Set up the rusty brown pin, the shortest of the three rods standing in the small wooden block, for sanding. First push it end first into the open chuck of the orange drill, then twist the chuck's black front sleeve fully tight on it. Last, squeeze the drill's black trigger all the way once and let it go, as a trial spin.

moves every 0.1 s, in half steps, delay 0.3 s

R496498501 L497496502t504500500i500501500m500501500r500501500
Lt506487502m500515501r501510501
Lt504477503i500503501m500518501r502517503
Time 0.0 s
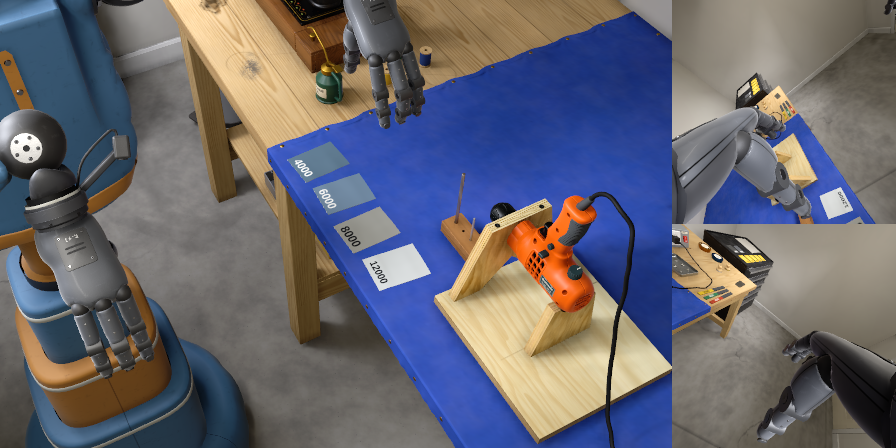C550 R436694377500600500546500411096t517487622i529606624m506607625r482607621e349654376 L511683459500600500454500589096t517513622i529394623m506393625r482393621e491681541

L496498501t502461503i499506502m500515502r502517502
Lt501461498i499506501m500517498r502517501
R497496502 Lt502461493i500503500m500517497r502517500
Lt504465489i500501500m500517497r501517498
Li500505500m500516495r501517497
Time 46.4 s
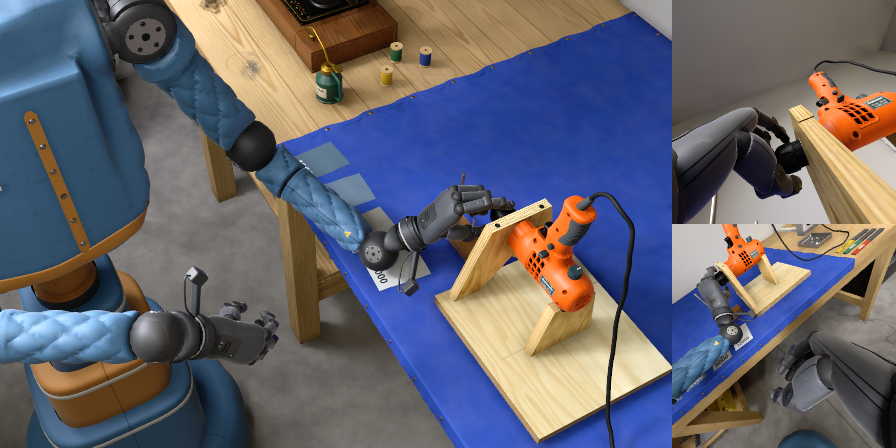C550 R464767425504559580585540467020t516529624i525565624m506565624r486566621e364718394 L567761468599508509492600496033t517488623i527420625m506456575r487460567e459756508

hold
L498496501
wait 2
L498496501
hold
Lt500498500i500503500
Lt500496500i499505500
Lt500496500
Lt500496500i499505500
Lt500496500i499505500
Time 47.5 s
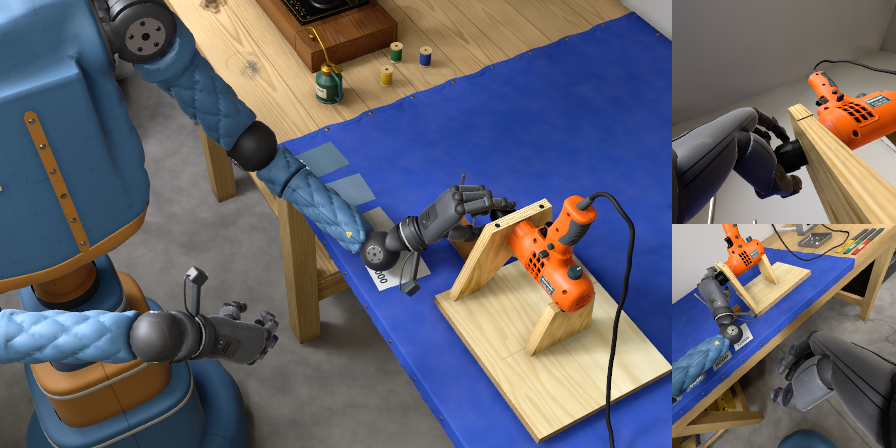C550 R464767425504559581585540467020t516529624i525565624m506565624r486566621e364718394 L568761469599508509492600496032t517487623i526421625m506456575r487460567e460756508

Lt500496500i500501500
Lt500496500
Lt500496500
Lt501487498i499517497m500500499r500500499
Lt502473493i497531490m500500497r500500497
Lt504462486i496541482
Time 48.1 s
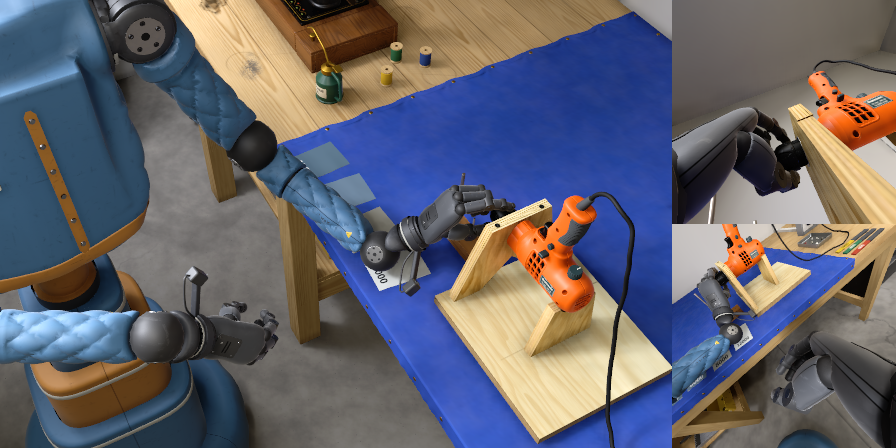C550 R464767425504559580585540467020t516529624i525565624m506565624r486566621e364718394 L567761469599508509492600496024t517481624i526425625m506456575r487460567e460756508

Lm500500497r500500497
Lt505460484i496540481m500500497r500500497
Lm500500497r500500497
Lm500500497r500500497
hold
L497494502499500506500m500500497r500499497
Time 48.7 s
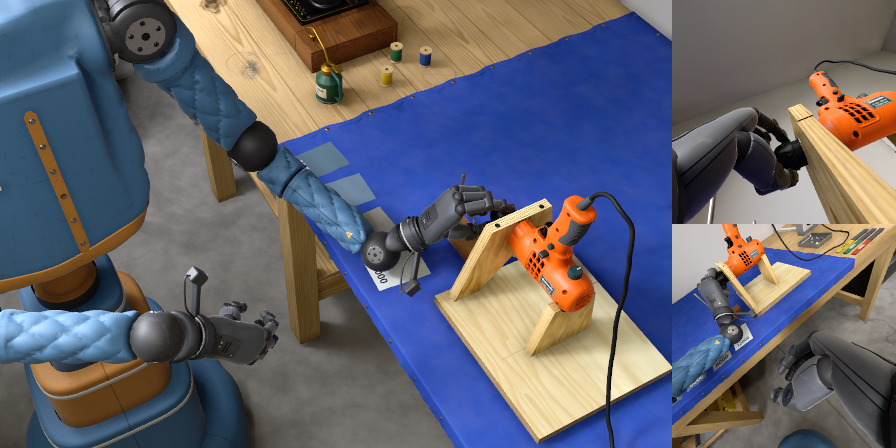C550 R464767425503559581585540467020t516529624i525565624m506565624r486566621e364718394 L568761469599508509493600496020t516479623i526428625m506456571r487460563e460756508

L497494502496500512500
L496494501494500513500
L496494501496500512500m500500497r500499498
L496494501498500508500
hold
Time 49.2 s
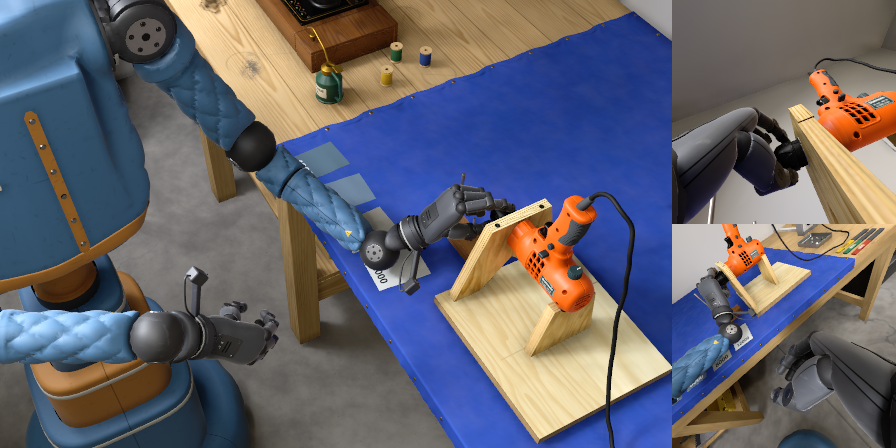C550 R465767425503559581585540467020t516529624i525565624m506565624r486566621e364718394 L568761469599512509489599493020t516479623i526428625m506456566r487459558e458757508

L494496502501500504500
hold
hold
hold
hold
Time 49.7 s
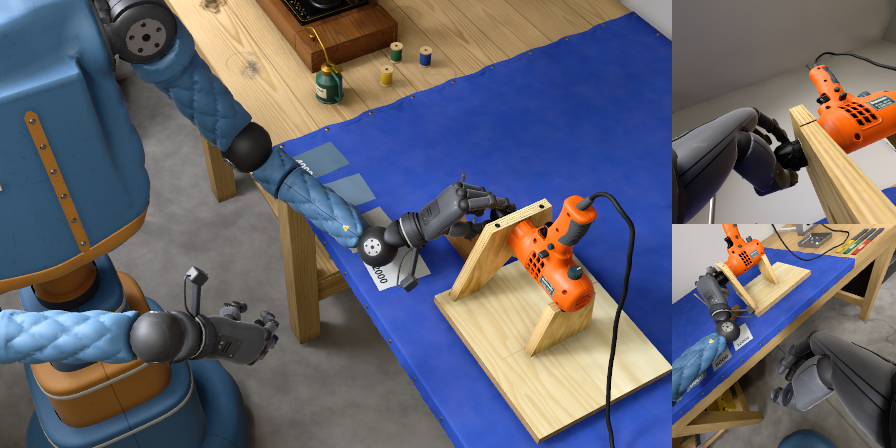C550 R465767425503559581585540467020t516529624i525565624m506565624r486566621e364718394 L568761469598517509484598491020t515479623i526429624m506456564r486458556e457757509

L494496502501500504500t508460484i497539483m500499500r500499500
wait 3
L494496499499500503500
hold
hold
L493496500501500504500
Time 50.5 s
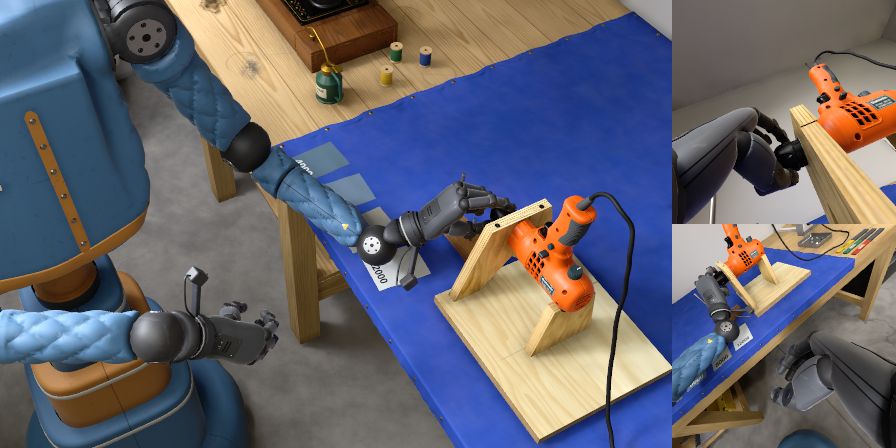C550 R465767425503559581585540467020t516529624i525565624m506565624r486566621e364718394 L568761469598518509482598490021t516479624i526429624m506455563r486457556e456758509

hold
hold
L494496499499500503500
hold
hold
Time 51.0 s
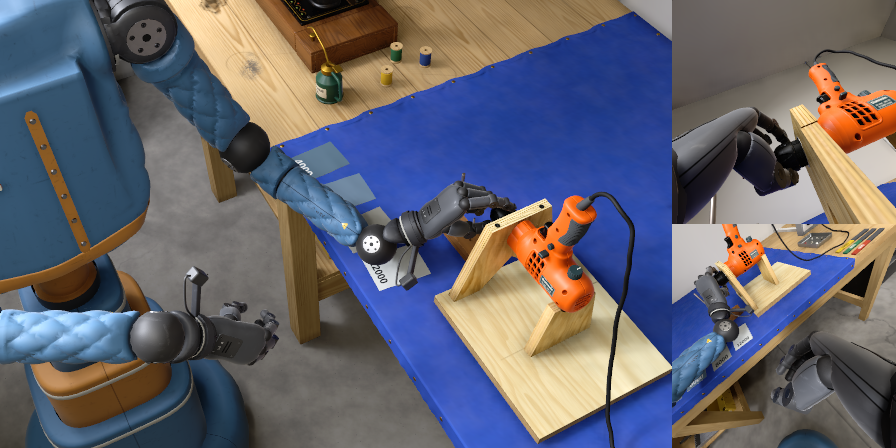C550 R465767425503559581585540467020t516529624i525565624m506565624r486566621e364718394 L568761469598520509481598490021t516479624i526429624m506455563r486457556e456758509

hold
L493496500499500503500
hold
L494496499501500504500
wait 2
L494496499499502503500
hold
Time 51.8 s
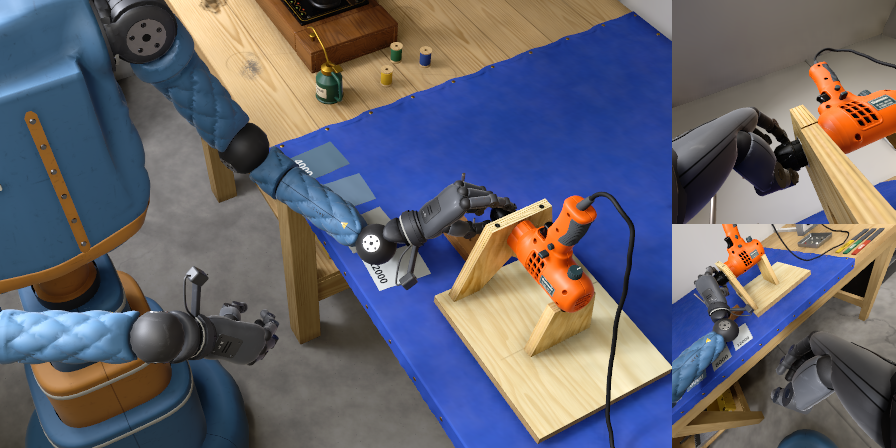C550 R464767425503559581585540467020t516529624i525565624m506565624r486566621e364718394 L568761469597521509480597489021t516479624i526429624m506455563r486457556e456758509

L493496500499500503500
hold
L494496499501500504500
hold
hold
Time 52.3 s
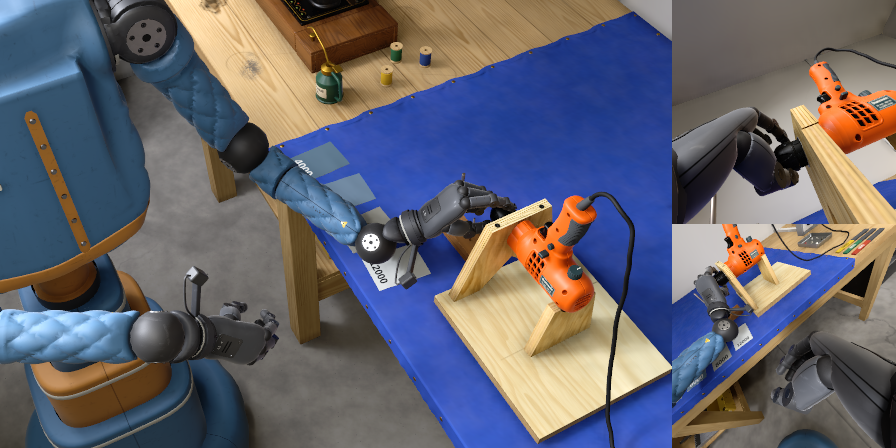C550 R465767425503559580585540467020t516529624i525565624m506565624r486566621e364718394 L568761469597521508480597488021t516479624i526429624m506455563r486457556e455758509

L494496499499500503500
hold
hold
hold
L493496500501500504500
hold
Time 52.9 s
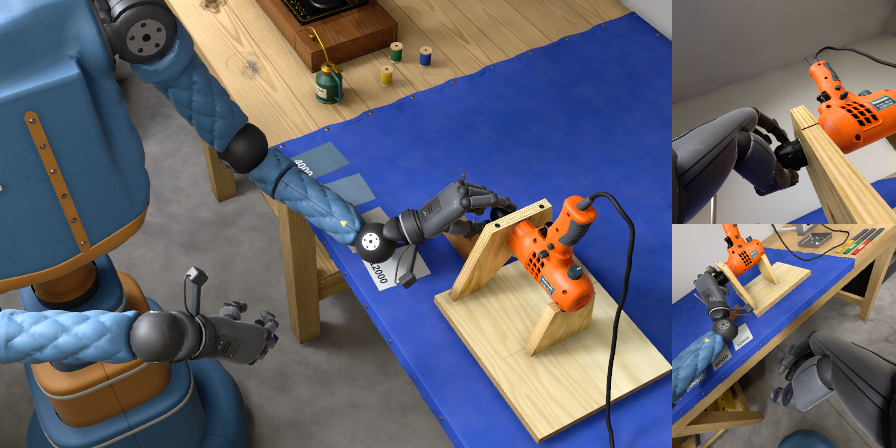C550 R464767425503559580585540467020t516529624i525565624m506565624r486566621e364718394 L568761469597523508478597488021t516479624i526429624m506455563r486457556e455758509

L494496499499500503500
hold
L493496500499502503500
hold
L494496499501500504500
hold
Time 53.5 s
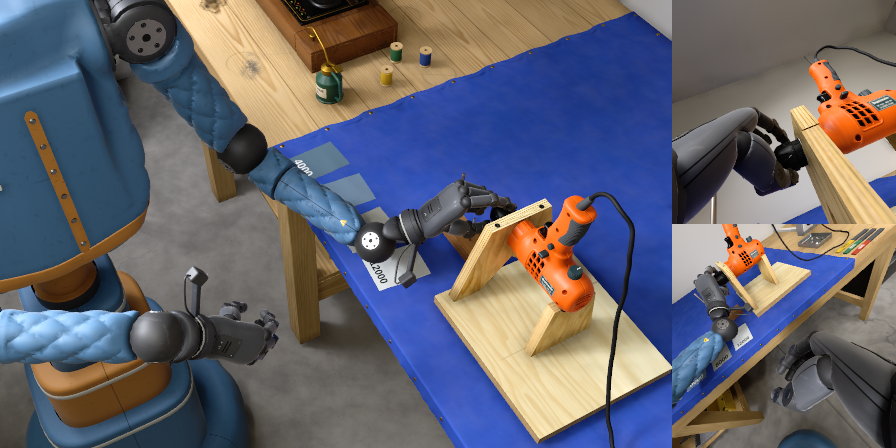C550 R464767425503559581585540467020t516529624i525565624m506565624r486566621e364718394 L568761469597524508477597487021t516479624i526429624m506455563r486457556e455758508

hold
hold
hold
Lt508459484
L493496500499500503500
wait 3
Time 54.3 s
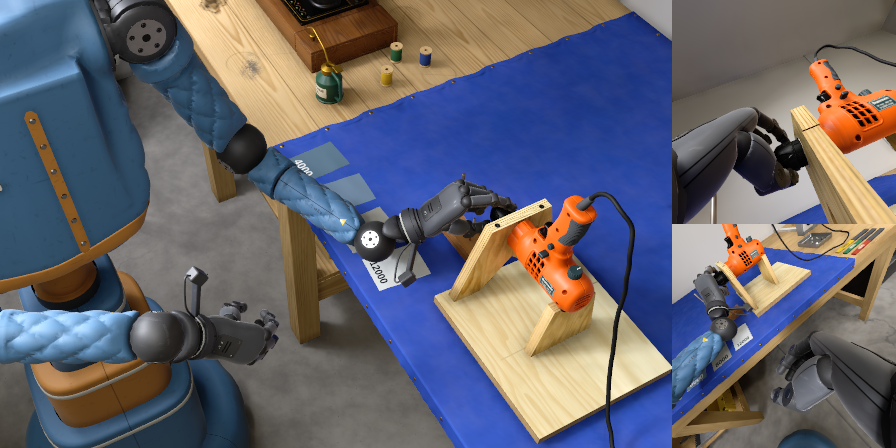C550 R464767425503559580585540467020t516529624i525565624m506565624r486566621e364718394 L568761469597525508476596487021t516479624i526429624m506455563r486457556e454759509

L494496499501500504500
hold
L494496499499502503500
hold
L494496499499500503500
hold
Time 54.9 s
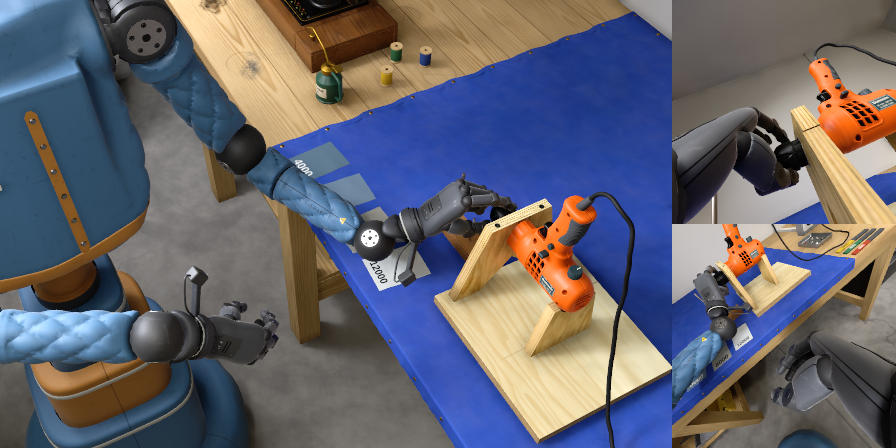C550 R464767425503559581585540467020t516529624i525565624m506565624r486566621e364718394 L568761469596526508475596487021t516479624i526429624m506455563r486457556e454759509

L494496499499500503500
hold
hold
L494496499499500503500
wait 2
L494496499501502504500
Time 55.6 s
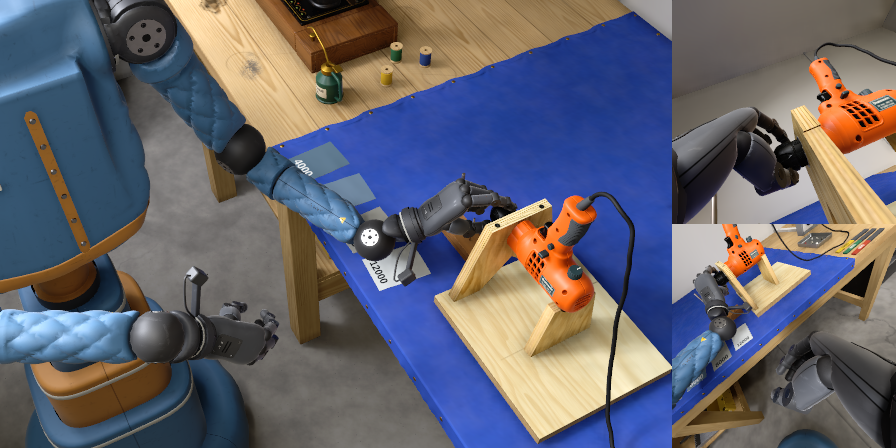C550 R464767425503559581585540467020t516529624i525565624m506565624r486566621e364718394 L568761469596527508475596486021t516479624i526429624m506455563r486457556e454759509

hold
L494496499499500503500
hold
L494496499499500503500
hold
L494496499499500503500
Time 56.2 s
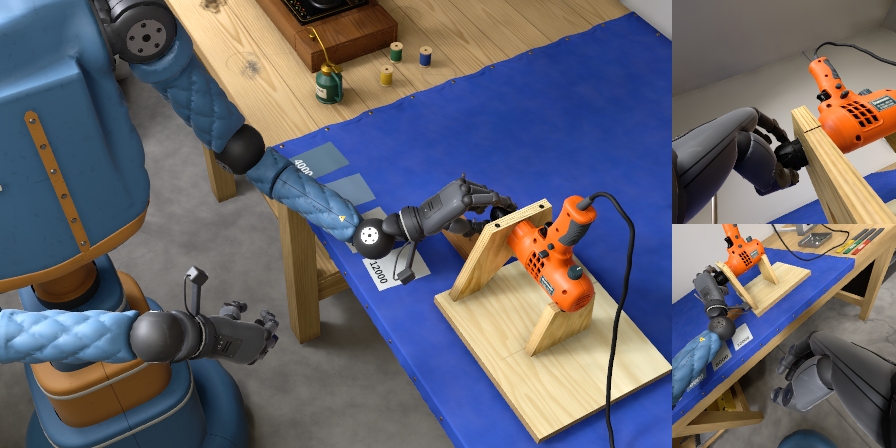C550 R465767425503559580585540467020t516529624i525565624m506565624r486566621e364718394 L568761469596528507473595486021t516479624i526429624m506455563r486457556e454759509

hold
L494496499501500504500
hold
L493496500499502503500
hold
L494496499499500503500
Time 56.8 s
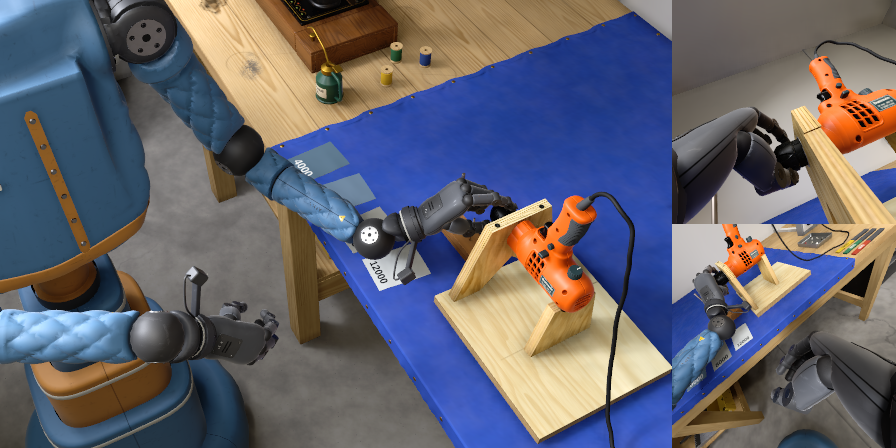C550 R464767425503559580585540467020t516529624i525565624m506565624r486566621e364718394 L568761469595529508472595485021t516479624i526429624m506455563r486457556e453759508

hold
L494496499499500503500
hold
hold
L494496499499500503500
hold
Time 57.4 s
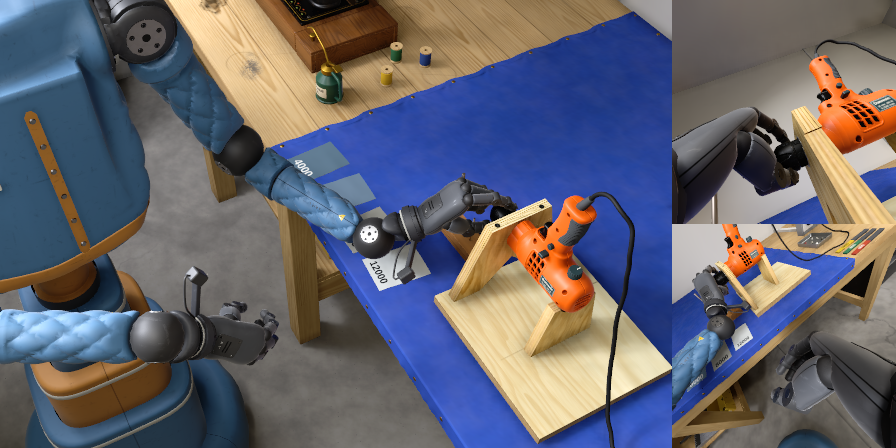C550 R464767425504559580585540467020t516529624i525565624m506565624r486566621e364718394 L568761469595530507472595485021t516479624i526429625m506455563r486457556e453759508

L494496499499500506500
hold
hold
hold
hold
L494496499499502503500
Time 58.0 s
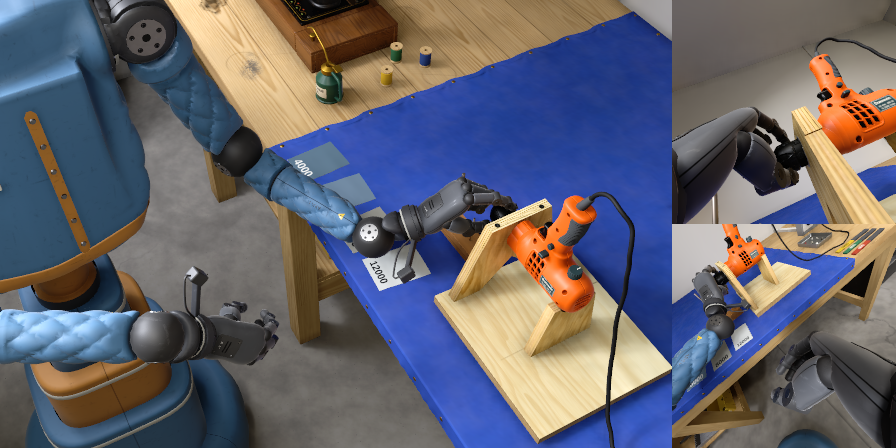C550 R465767425503559581585540467020t516529624i525565624m506565624r486566621e364718394 L568761469595531508470594484021t516479624i526429625m506455563r486457556e453759508

Le493504493
hold
L494496499499500503500t508459483
hold
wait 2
L494496499499500503500
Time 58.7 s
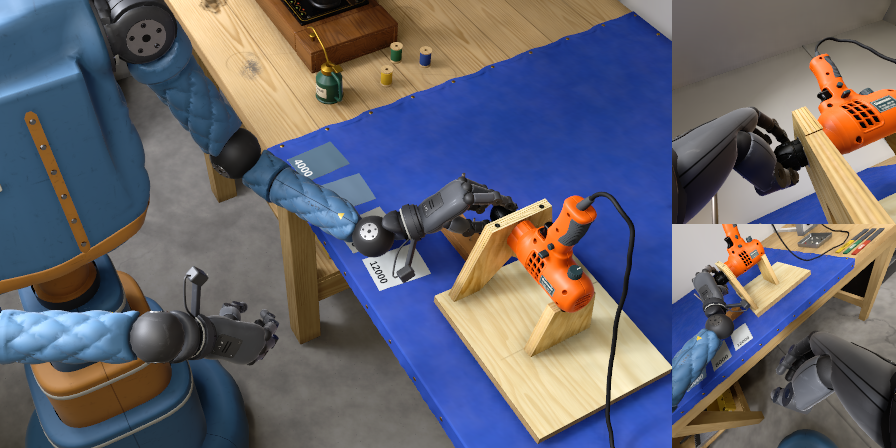C550 R464767425503559581585540467020t516529624i525565624m506565624r486566621e364718394 L568761469595532507470594483021t516479624i526429625m506455563r486457556e452760507

hold
hold
L494494499501502504500
hold
L494496499499500503500
hold
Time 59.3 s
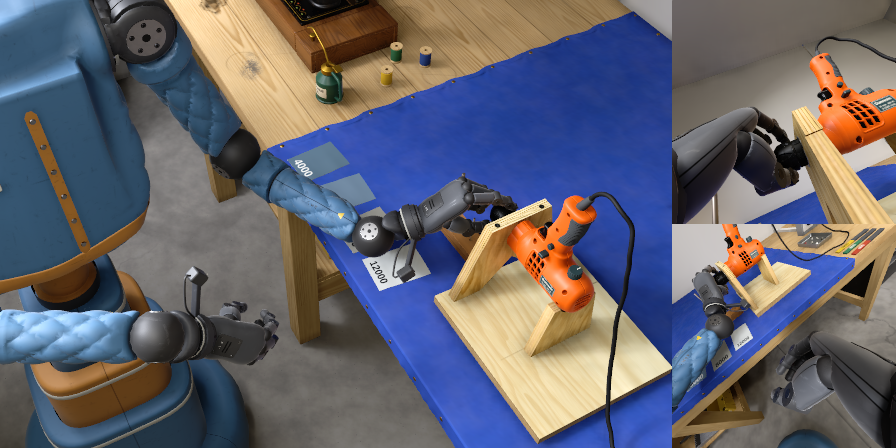C550 R464767425503559580585540467020t516529624i525565624m506565624r486566621e364718394 L568761469594533507469594483020t516479623i526429625m506455563r486457556e452760507

hold
L494494499499500503500
hold
hold
L494496499499502503500
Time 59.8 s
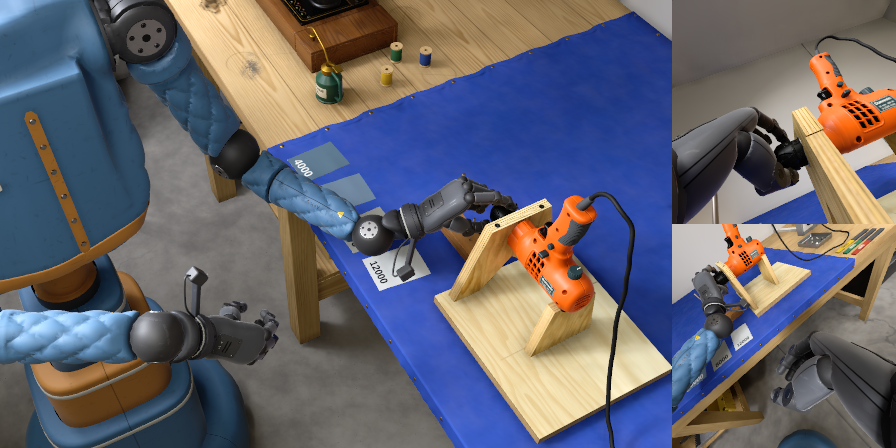C550 R464767425503559580585540467020t516529624i525565624m506565624r486566621e364718394 L568761469594533507468593483020t517479623i526429625m506455563r486457556e451760507

hold
L494494499499500503500
hold
L494494499499500503500
hold
hold
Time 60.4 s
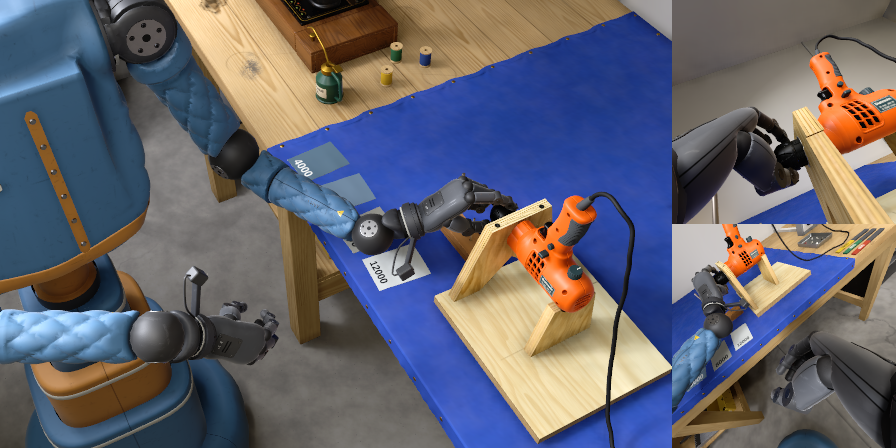C550 R464767425503559580585540467020t516529624i525565624m506565624r486566621e364718394 L568761469594534506467593482020t516479623i526429625m506455563r486457556e451760507

L494494499499500503500
hold
L494494499499502503500
hold
L494494499499500503500
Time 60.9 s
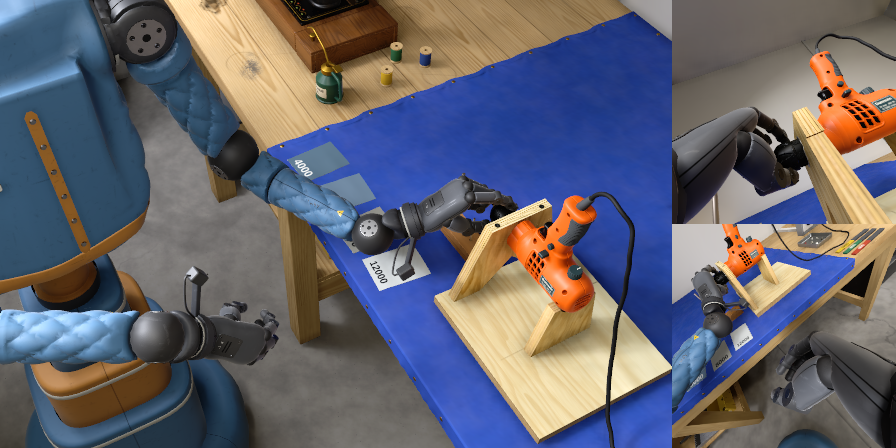C550 R465767425503559581585540467020t516529624i525565624m506565624r486566621e364718394 L568761469593535507467592482020t516479623i526429625m506455563r486457556e451760506

hold
L494494499499500503500
hold
hold
L494494499499500503500
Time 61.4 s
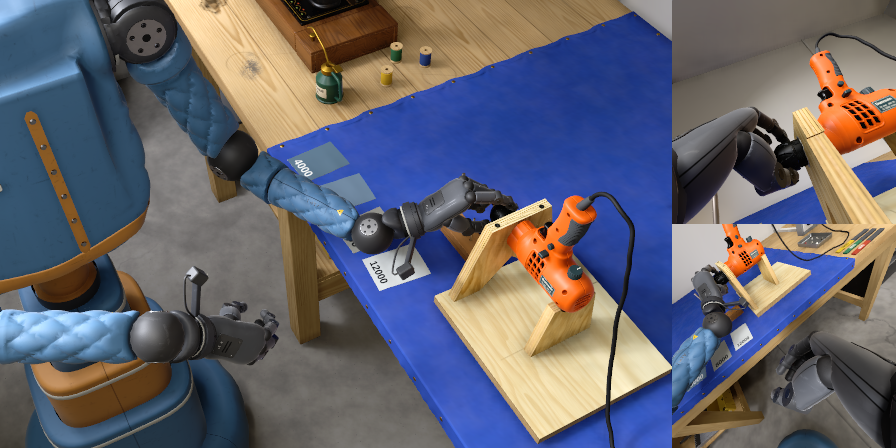C550 R465767425503559580585540467020t516529624i525565624m506565624r486566621e364718394 L568761469593536506466592482020t516479623i526429625m506455563r486457556e451760506

hold
L494494499499502503500
hold
L494494499499500503500
hold
